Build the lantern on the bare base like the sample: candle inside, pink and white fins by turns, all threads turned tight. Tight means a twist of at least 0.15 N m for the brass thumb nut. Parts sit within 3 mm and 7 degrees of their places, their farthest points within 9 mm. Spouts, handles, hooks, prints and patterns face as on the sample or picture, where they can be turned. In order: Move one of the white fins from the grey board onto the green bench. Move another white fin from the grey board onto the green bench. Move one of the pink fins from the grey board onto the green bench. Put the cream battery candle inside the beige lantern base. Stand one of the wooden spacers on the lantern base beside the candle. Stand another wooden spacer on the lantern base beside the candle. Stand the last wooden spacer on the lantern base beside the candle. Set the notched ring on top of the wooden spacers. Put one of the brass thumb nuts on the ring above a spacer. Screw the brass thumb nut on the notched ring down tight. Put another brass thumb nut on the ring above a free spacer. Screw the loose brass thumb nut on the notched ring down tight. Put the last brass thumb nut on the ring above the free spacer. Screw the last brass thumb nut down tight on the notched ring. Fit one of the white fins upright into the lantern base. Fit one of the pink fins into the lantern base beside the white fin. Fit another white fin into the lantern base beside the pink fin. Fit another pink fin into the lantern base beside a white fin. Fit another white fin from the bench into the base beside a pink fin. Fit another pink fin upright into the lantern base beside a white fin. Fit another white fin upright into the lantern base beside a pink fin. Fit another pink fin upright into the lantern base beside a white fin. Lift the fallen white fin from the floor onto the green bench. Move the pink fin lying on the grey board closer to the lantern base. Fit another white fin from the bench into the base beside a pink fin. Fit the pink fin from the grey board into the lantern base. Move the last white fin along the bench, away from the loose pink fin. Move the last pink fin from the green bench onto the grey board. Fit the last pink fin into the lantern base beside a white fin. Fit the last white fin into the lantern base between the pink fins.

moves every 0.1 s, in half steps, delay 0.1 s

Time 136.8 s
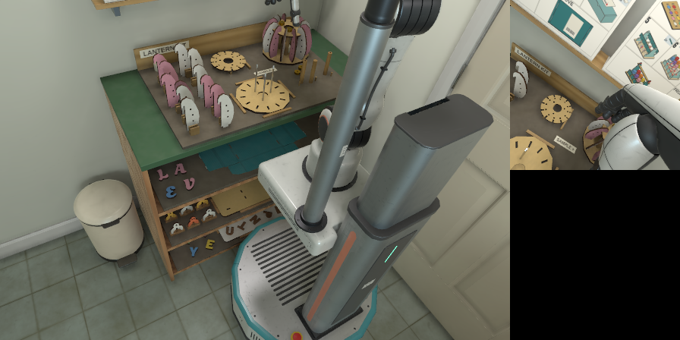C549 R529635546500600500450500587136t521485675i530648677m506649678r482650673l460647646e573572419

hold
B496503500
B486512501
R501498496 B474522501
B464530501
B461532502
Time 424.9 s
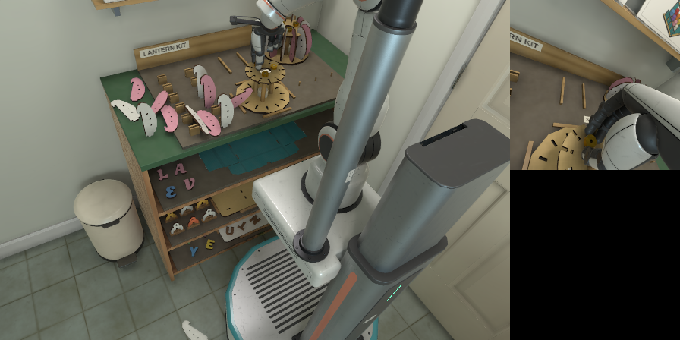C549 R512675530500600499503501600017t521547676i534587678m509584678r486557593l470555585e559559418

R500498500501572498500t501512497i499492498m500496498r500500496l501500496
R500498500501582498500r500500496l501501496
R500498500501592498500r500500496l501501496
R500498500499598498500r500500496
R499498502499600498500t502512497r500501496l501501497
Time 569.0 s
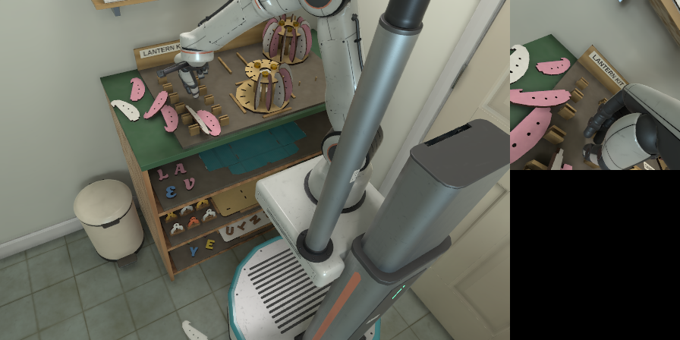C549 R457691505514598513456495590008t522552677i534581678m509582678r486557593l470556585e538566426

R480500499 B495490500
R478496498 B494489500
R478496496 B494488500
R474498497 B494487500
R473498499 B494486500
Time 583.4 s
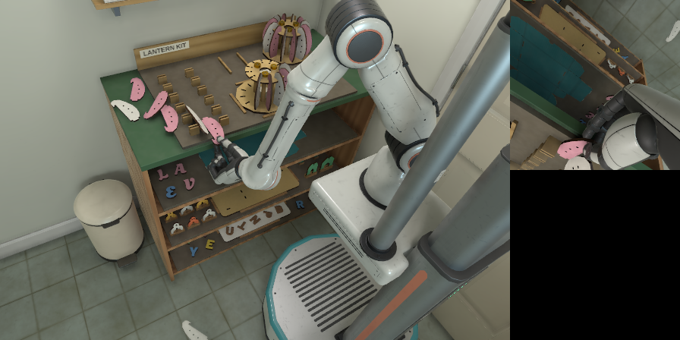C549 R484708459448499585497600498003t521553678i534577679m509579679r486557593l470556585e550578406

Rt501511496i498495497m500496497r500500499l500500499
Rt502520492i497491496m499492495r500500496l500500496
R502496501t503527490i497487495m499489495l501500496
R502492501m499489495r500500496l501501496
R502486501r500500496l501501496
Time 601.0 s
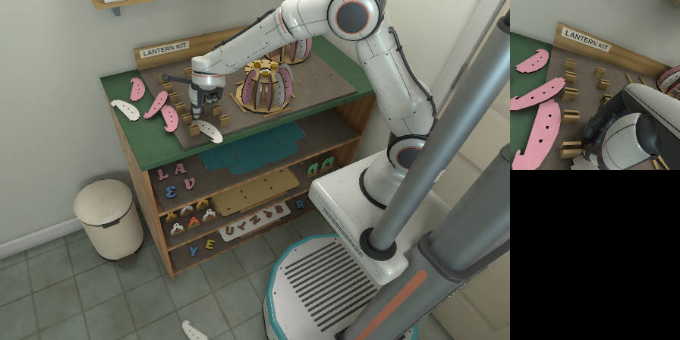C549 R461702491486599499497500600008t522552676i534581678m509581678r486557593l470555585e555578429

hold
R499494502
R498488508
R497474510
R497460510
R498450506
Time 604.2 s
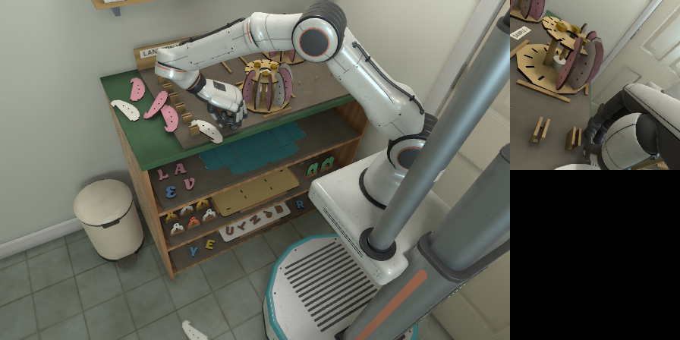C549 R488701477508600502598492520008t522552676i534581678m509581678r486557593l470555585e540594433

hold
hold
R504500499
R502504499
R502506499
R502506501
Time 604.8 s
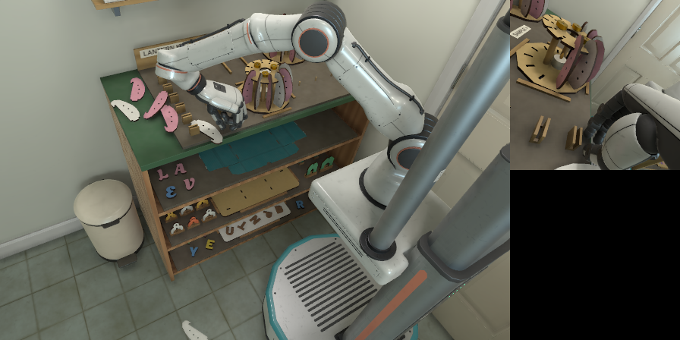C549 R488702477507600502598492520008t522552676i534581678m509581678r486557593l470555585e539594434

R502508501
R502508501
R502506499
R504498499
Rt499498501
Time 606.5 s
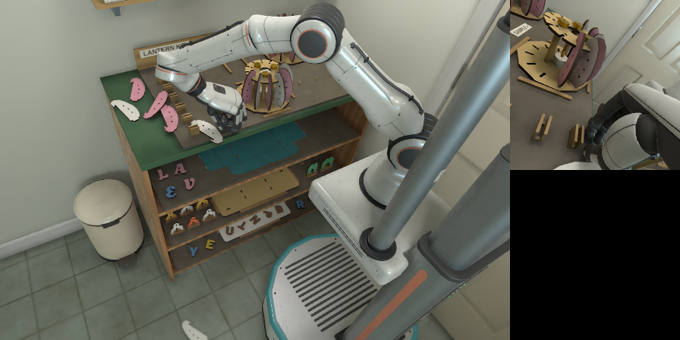C549 R488703476507600502598492520009t521551677i534581678m509581678r486557593l470555585e539595434

R496498493
R496498491
R499498489
R501498490
R501498488
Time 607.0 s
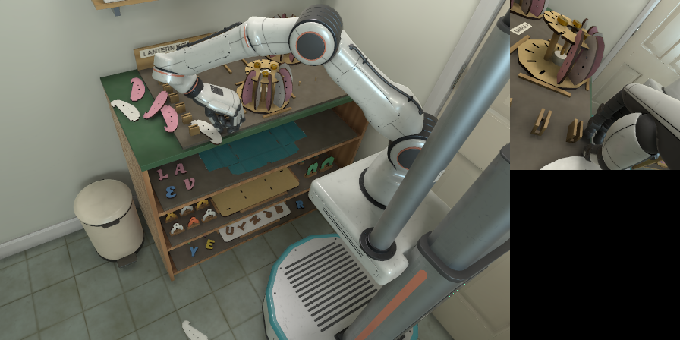C549 R486703474507600502598492520009t521551677i534581678m509581678r486557593l470555585e538595433

R501498488
R501498488
R501498490
R501498490
R501498490
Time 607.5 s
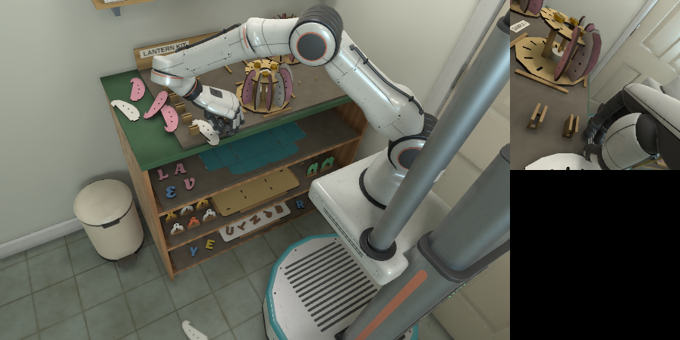C549 R486703471507600502598492520009t521551677i534581678m509581678r486557593l470555585e538595431

R499498487
R499498489
R499498489
R500498492
hold
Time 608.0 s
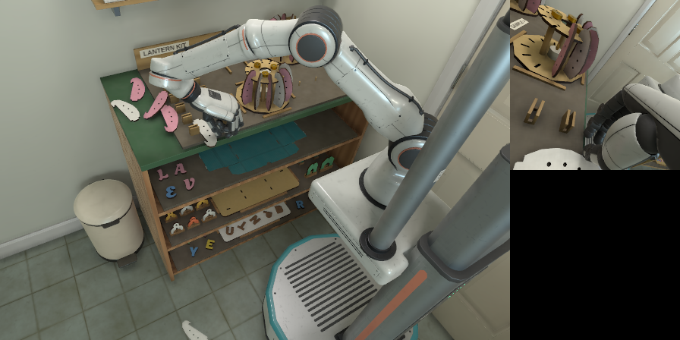C549 R485703469507600502598492520009t521551677i534581678m509581678r486557593l470555585e538595430

hold
hold
R506496502
R508490502
R508476502
R508464502
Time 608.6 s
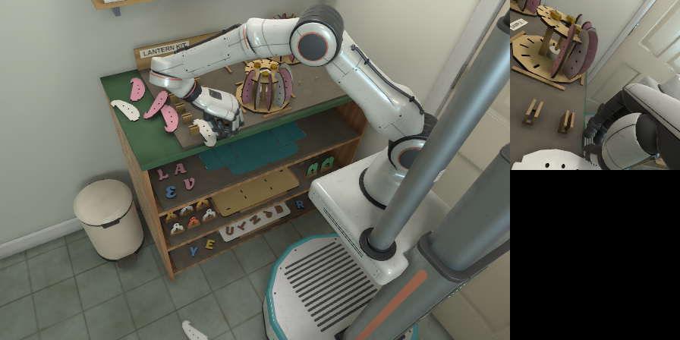C549 R486701469507600502598492520009t521551677i534581678m509581678r486557593l470555585e539594430

R507456498
R508458492498496499500t500498500i500502500m500502500
R504470485491474494500t500495500i500505500m500505500
R501488480487450488500
R498498477483436485500
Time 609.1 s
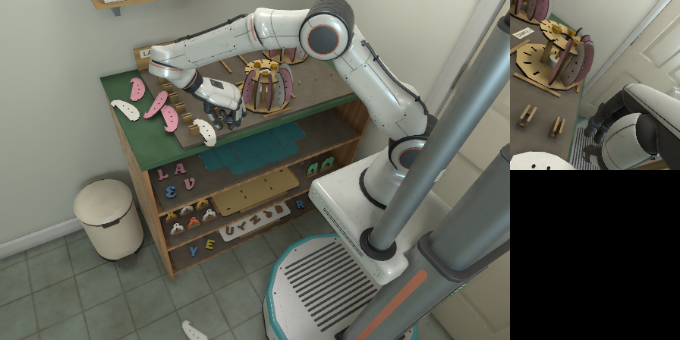C549 R487693466511599498592491539016t521548677i534585678m509585678r486557593l470555585e542589427

R498500477481434485500
R498500477484434483500
R498498475486434482500
R498500475487434478500
R497500474488436476500
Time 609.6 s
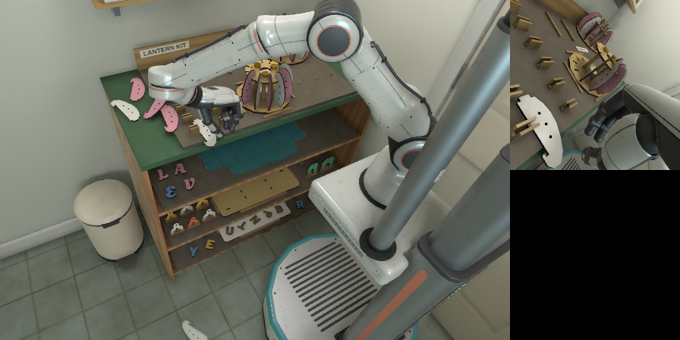C549 R487693460532595495549488586018t521546677i534586678m509586678r486557593l470555585e544585419

R498502475490436475500
R499502473490436475500
R499504473491438473500
R500504475493438471500
R500506475496438470500
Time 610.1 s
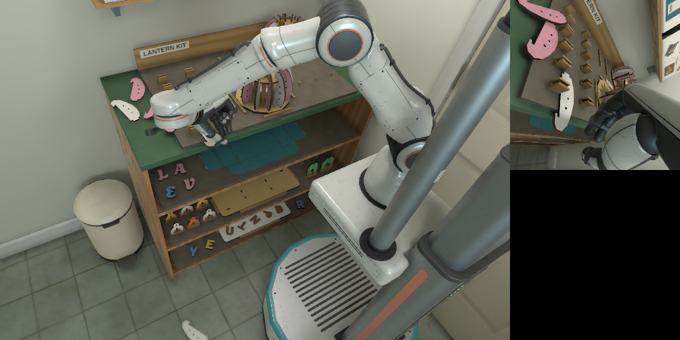C549 R487694454554583514488492599018t521546677i534586678m509586678r486557593l470555585e546582411

R501506473496438470500
R500508475496440468500
R502510476497442466500
R502512478499442465500
R504512478500442463500
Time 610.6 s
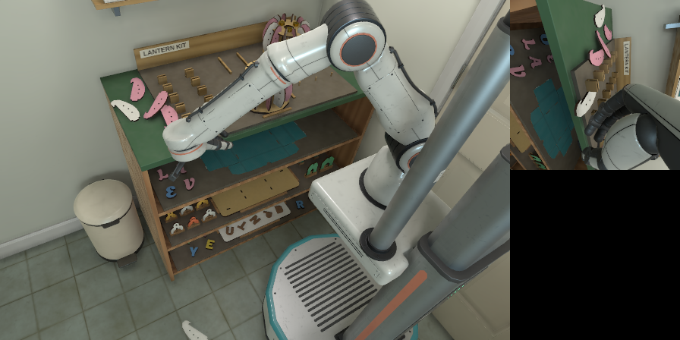C549 R487695449562563546436507576018t521546677i534586678m509586678r486557593l470555585e549580404

R506512479502442463500
R505514481502442461500
R505514481503444459500
R507516483505446460500
R508516486507448458500
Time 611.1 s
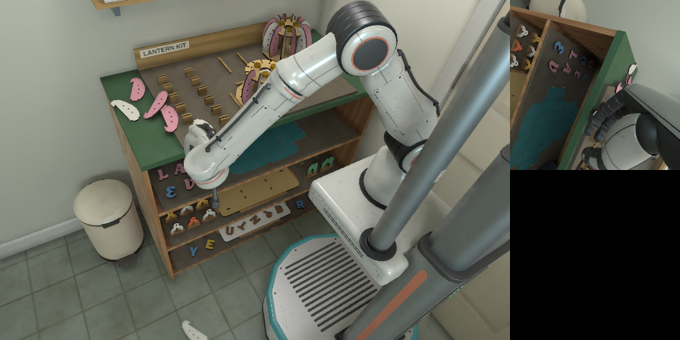C549 R487698446548539579413536535018t521546677i534586678m509586678r486557593l470555585e551579399

R507516488508448456500
R507516489508448456500
R509518490509448457500
R510518492512448456500
R510516494514448454500
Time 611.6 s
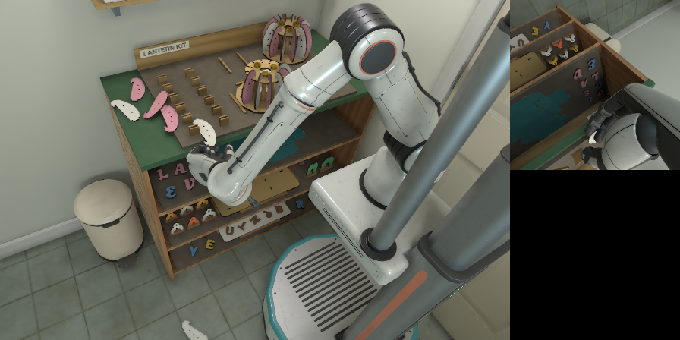C549 R487702443514515598428569500018t521546677i534586678m509586678r486557593l470555585e552578396

R509516498514450454500
R508516500516452457500
R509516506518452455500
R508516510518452455500
R506516518520452456500
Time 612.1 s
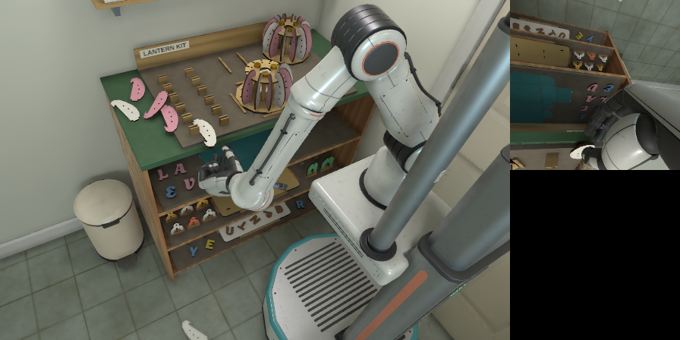C549 R486706444470501596467594489018t521546677i534586678m509586678r486557593l470555585e553578396

R503514521522454456500
R501510521518464465500
R500506516513476476500
R502502509506488487500
hold
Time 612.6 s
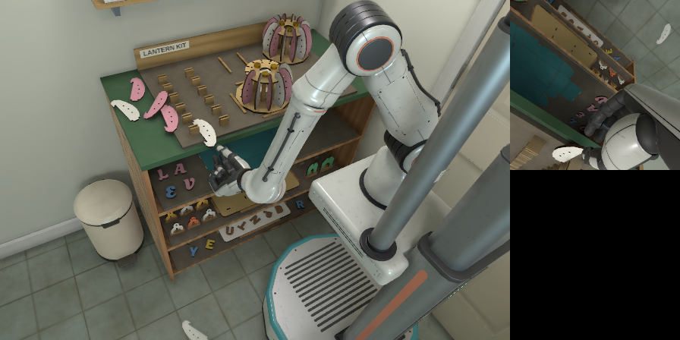C549 R484709447444500583497600498018t521546677i534586678m509586678r486557593l470555585e552578399

hold
R496498507
R491498516502502501500
R488498522
R486498523499502502500
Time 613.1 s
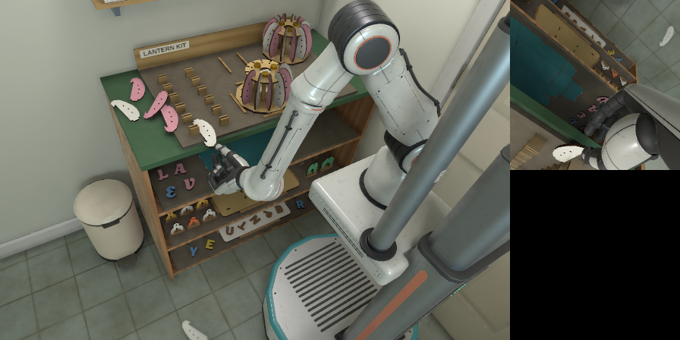C549 R483708450444499583497600499018t521546677i534586678m509586678r486557593l470555585e551578401

R487498525
R487500525
R488500522
R490498516
R495498509
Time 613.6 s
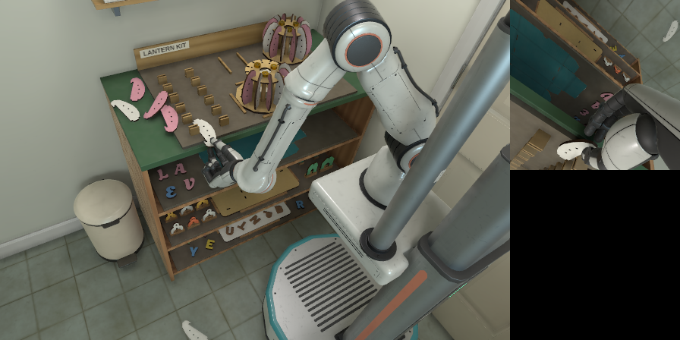C549 R479708456445500583497600498018t521546677i534586678m509586678r486557593l470555585e549579404

hold
hold
Rt501505500i500496500m500497500
R502498501t501508500i500494500m500495500
Ri500494500m500495500
Rt500506500i500494500m500495500
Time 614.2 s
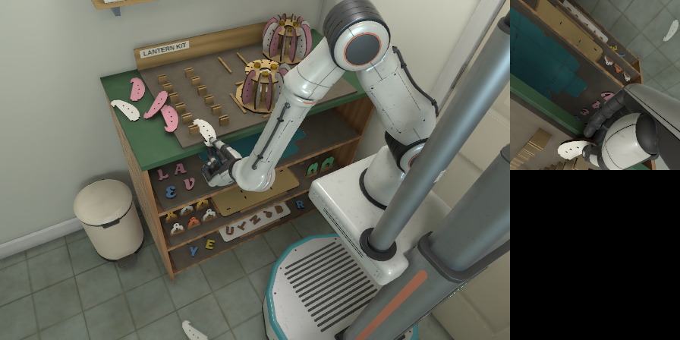C549 R478708456445500583497600498007t522553677i534581678m509582678r486557593l470555585e549579405

Rt500506500i500494500m500495500
Rt500501500i500494500m500495500
Rt500506498i499496499m500498499
Rt501516494i498493496m499494496r500500497l501501497
Rt502526490i497491495m499491494r500500496l501501496
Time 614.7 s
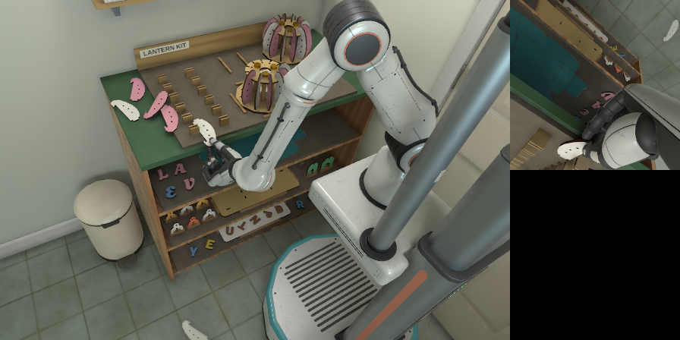C549 R478708456445500583497600498002t521555677i534577679m509579678r486557593l470555584e549579405

Rt503527489i497488495m499489494r500500496
Rt503525490r500500496l501501496
Rr500500496
Rr500501496l501501497
R502496501i497487495r500501496l500501497
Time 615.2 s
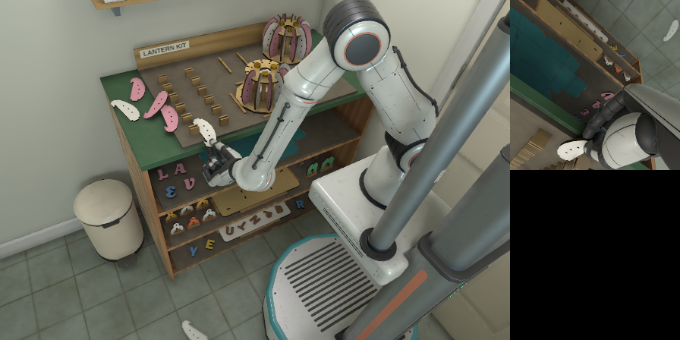C549 R478708456445500583497600498000t521557676i534578678m509579677r486557586l470557578e549579405

R502492501
R502486501r500501496l500501497
R502480501
R502468501r500501497l500501497
R502460501r499502498
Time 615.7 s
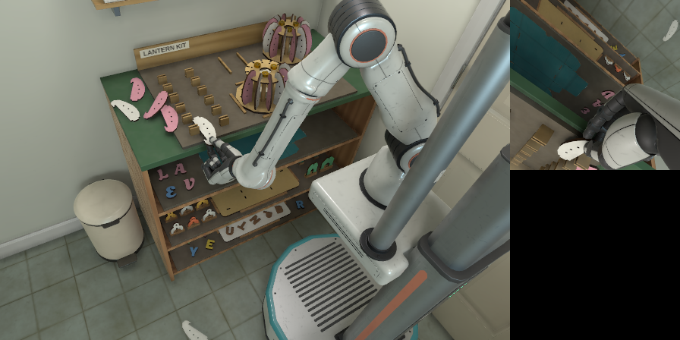C549 R479704456445500583497600498000t521557676i533578678m509579677r486559582l469558574e553576405

R502456501
R500460500
R500474500r500502499l500501499
hold
hold
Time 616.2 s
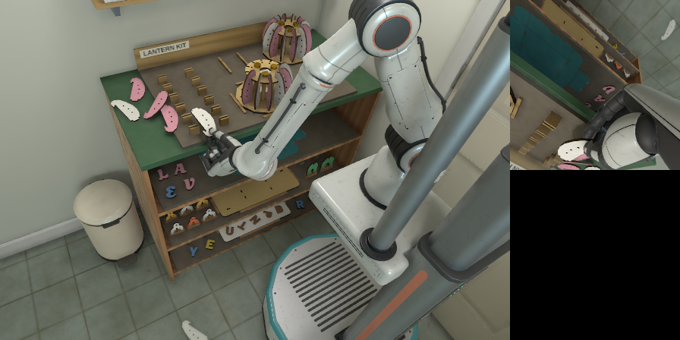C549 R478696456445500583497600498000t521557676i533578678m509579677r486561580l469560572e560572406

R502500501502500501500
hold
R502496507497506505500t504533486i496482493m499485493
R500488516490516514500t504535485i496481492m499483492
R495480528483528524500t504535484
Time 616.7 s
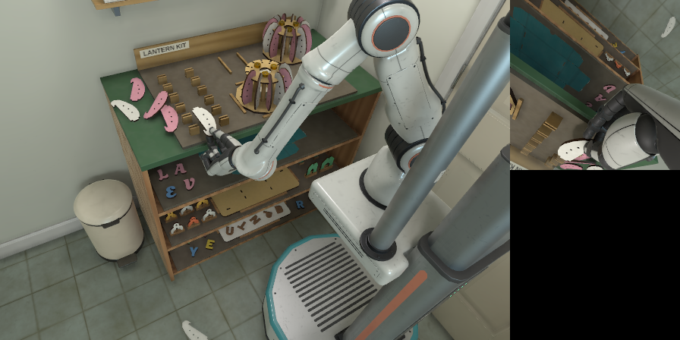C549 R479696458449500586492600496000t521557676i533577678m509578677r486561580l469560572e560572406

R491472541474540535500
R493468550470546542500
R492464552470548544500
R492464552471550546500
R492464552471548546500
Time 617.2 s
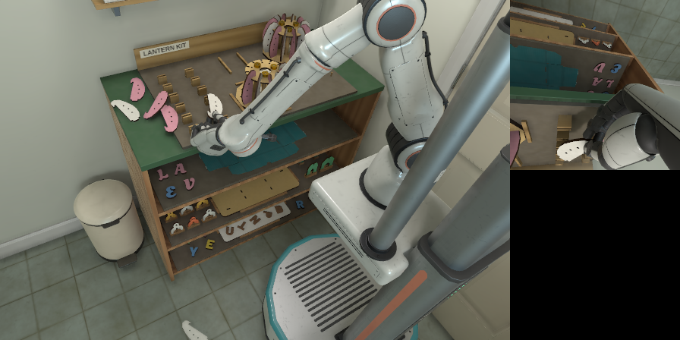C549 R478688471488513598451586483000t522557676i533577678m510578678r486561580l469560572e564569411

R497464551474548545500
R496462553473548547500
R497462551473548547500
R501462552475548547500
R503462552475548545500
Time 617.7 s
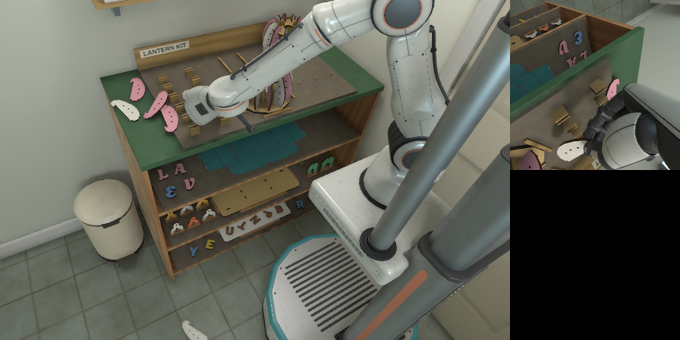C549 R478680485521541589415552496000t522557676i533577678m510578678r486561580l469560572e570567417

R505464551475548545500
R507464552477550546500
R509464550477552546500
R514468549478552544500
R516468548480552544500
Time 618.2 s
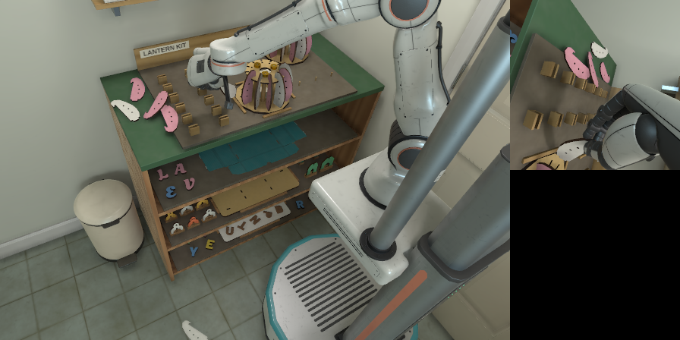C549 R481673497534571561407517532000t522557676i533577678m510578678r486561580l469560572e574565421

R520470549480554544500
R522472547478554542500
R525476544479554540500
R527476545479554538500
R531478546481556539500
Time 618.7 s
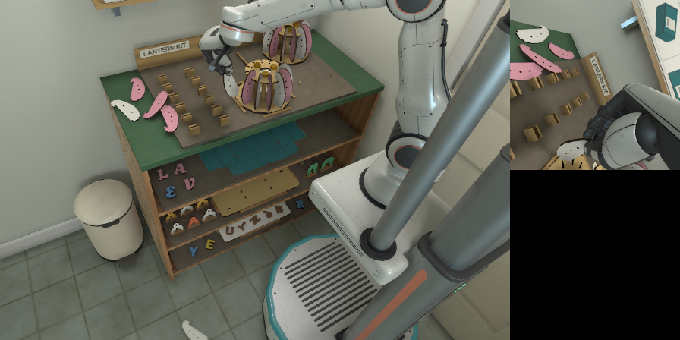C549 R486668508524593527433496574000t522557676i533577678m510578678r486561580l469560572e579564425

R535480547481556539500
R541482546482554537500
R547484548482552535500
R546492537487540525500
R539498523493522512500t505535484m497483491
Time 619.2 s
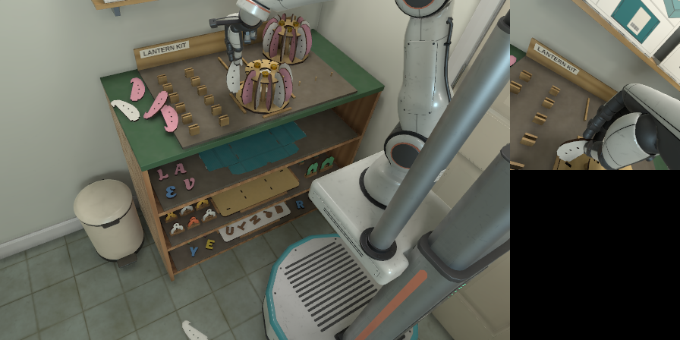C549 R495664519499600504477496597000t522557676i533577678m510578678r486561580l469560572e584563427

R527500509499508504500
R512500501
R504500499501500498500
hold
R502498499
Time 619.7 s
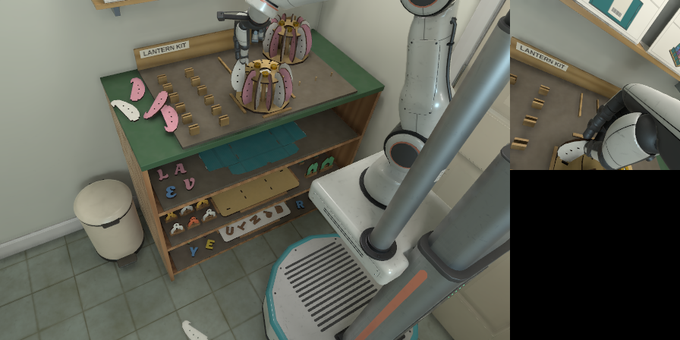C549 R498665521498600503481497598000t521557676i533577678m507578677r486561580l469560572e585563427

R504498499
R508500502502500501500
R510504503
R510506501502498501500
R508506500
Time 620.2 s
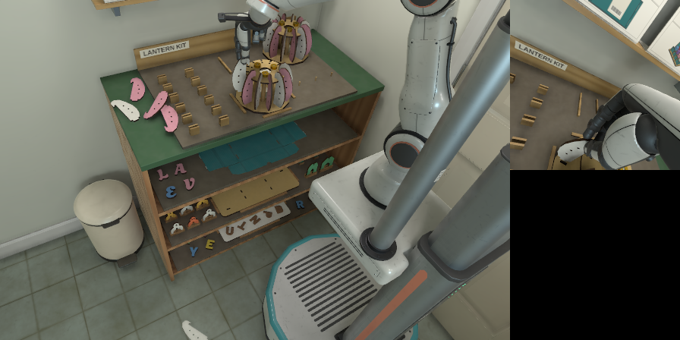C549 R499666521498600504480496598000t521557676i533577678m507578677r486561580l469560572e586563427

R508506500
R508508500
R510512501
R510514501
R510514501
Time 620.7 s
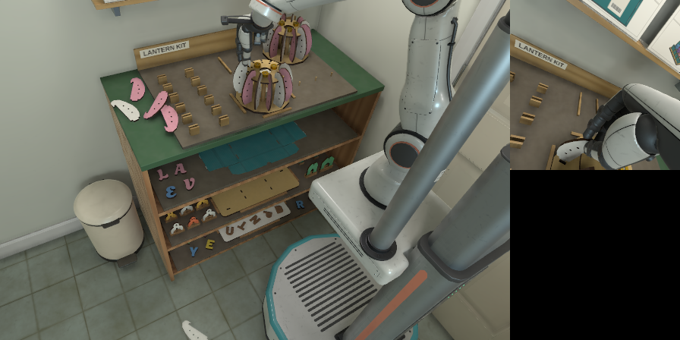C549 R500668522497600504480495598000t521557676i533577678m507578677r486561580l469560572e586563427

R510514501
R512514501
R510514501
R506514500
R504514499
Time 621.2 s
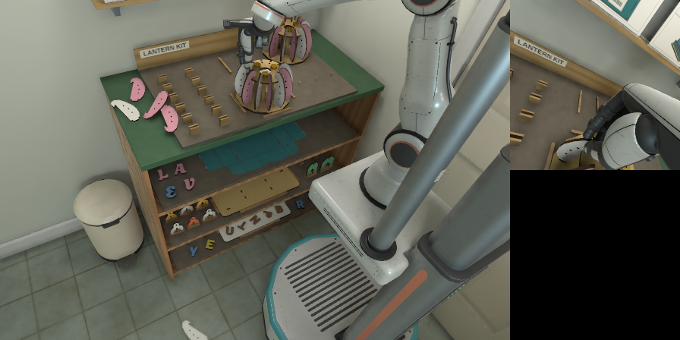C549 R501670522497600504480495598000t521557676i533577678m507578677r486561580l469560572e586563427

R504514499
R504516499
R504516499
R504516499
R504514499
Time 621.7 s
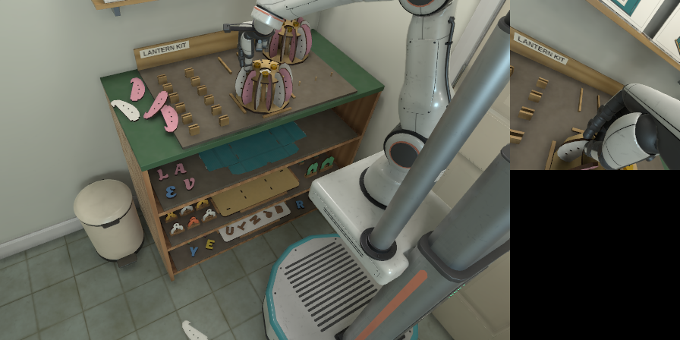C549 R501673522497600504480495598000t521557676i533577678m507578677r486561580l469560572e585563428

R504512499t504535485i496481492
hold
hold
R502512499
R502516499
hold
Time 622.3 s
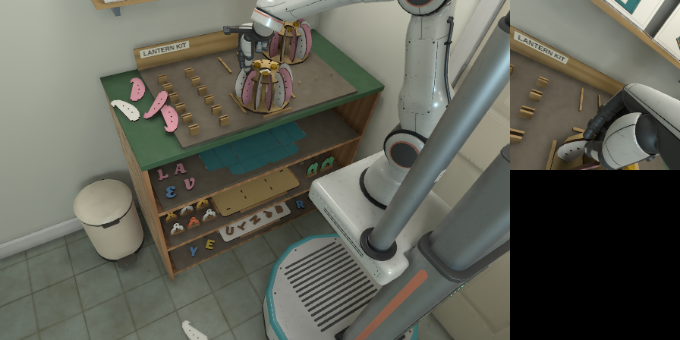C549 R501674522497600505480495598000t521557676i533577678m507578677r486561580l469560572e585563428

hold
R504510499
R504504499t503527489i497485494m500488494
R504502499t501509497i499495498m500496498
Rt500499500i500501500m500501500
Rt500499500i500501500
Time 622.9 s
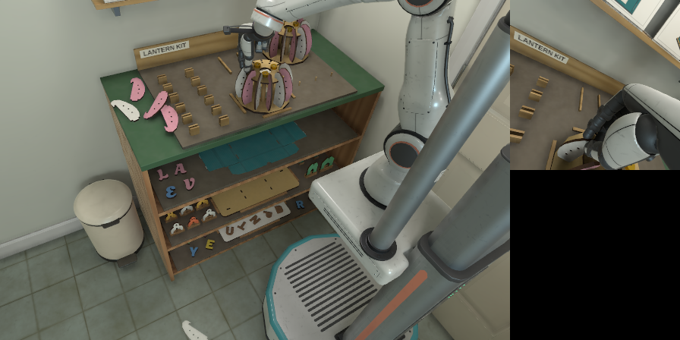C549 R501674522497600504480495598001t521556677i533578678m507579678r486561580l469560572e585563428

Rt500498500i500502500m500502500
Rt500498500i500502500m500502500
Rt500497500i500503500m500503500
hold
Rt500498500m500501500r500497504l501497503
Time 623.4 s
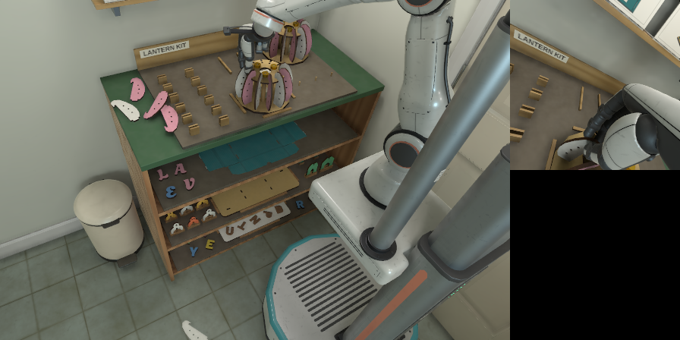C549 R502675522498600504480496598008t521552677i534581678m507582678r486561580l469560572e585563428

Rm501499500r500498504l500498503
R502496499r500497510l500498506
R502488499l501499504
R502478499r500499504l502497505
R502466499r500500503l502498505
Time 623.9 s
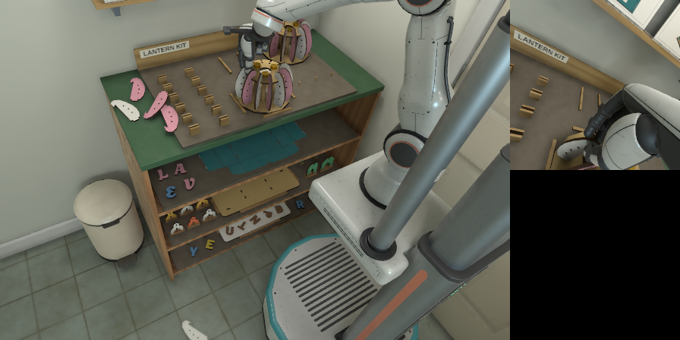C549 R502673522497600504480495598010t521551677i534582679m508582678r486558589l469557578e585563428

R496462499t501497500i500502499m501503500r500500503l501498504
R472480495495496497500t501492500i500507499m501508500
R443504489489488493500t500487500i500513500m500513500r500500502l500500502
R413522483487478488500t500483500i500517500m500516500r500499502
R398528479485470486500t500482500i500517500m500517500
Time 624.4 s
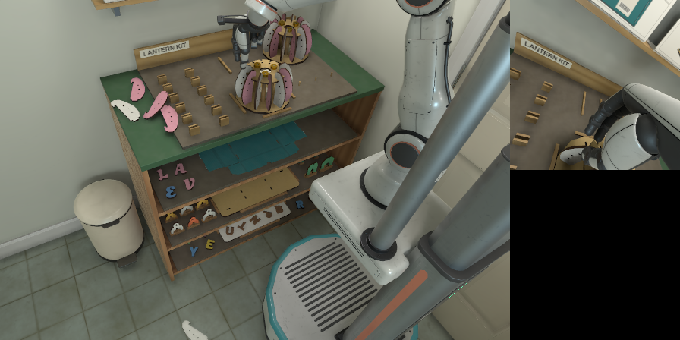C549 R493669520501600499474501597029t521542677i534592678m509592678r486558593l470554583e579566431

R392532477487462486500t500488500l500501501
R392532479489458487500
R392534477490454489500t500498500
R393534475494452492500
R393536475495448495500
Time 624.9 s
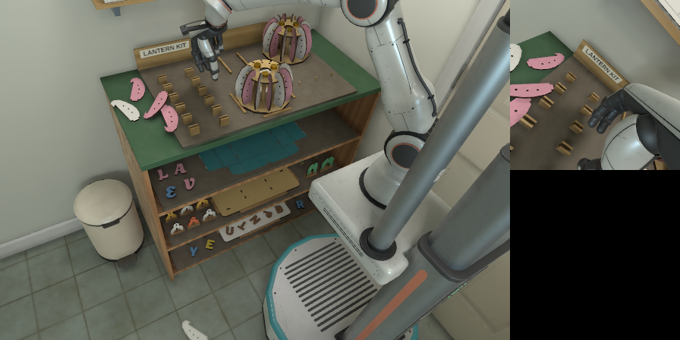C549 R464679513518598492442518579058t521527677i534606678m509606678r486557594l470555585e557581442

R393536475497446497500
R397540475499448502500
R400540473501448504500
R407540475503450505500
R423536479502458507500
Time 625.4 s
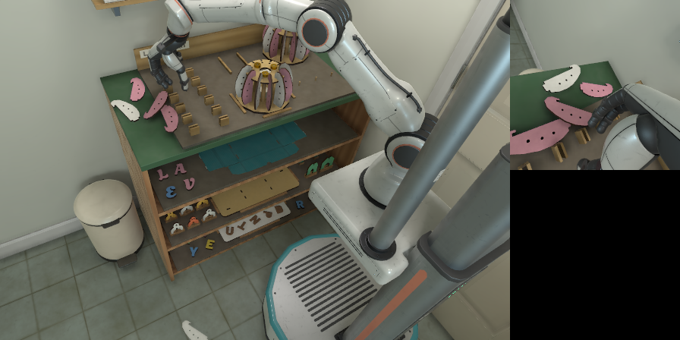C549 R436690506525597501412522542058t521527677i534606678m509606678r486557594l470555585e540603447

R446528486502470507500
R469516492502482507500
R488506497
hold
R501496502
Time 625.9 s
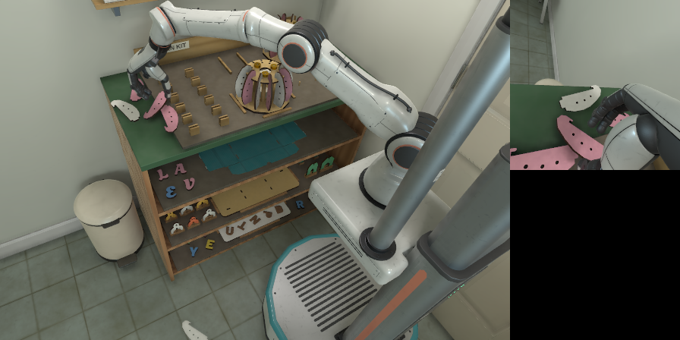C549 R425696503521597508405519523058t521527677i534606678m509606678r486557594l470555585e535611448

R502496501499500502500
hold
hold
R504502501
R504510501
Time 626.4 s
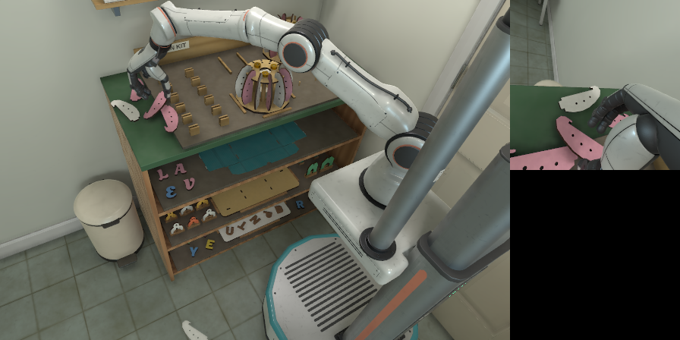C549 R425695504521598507405518523058t521527677i534606678m509606678r486557594l470555585e536611448

R502522501501500502500
R499528502
R502524501
R502514501501500502500
R502506499
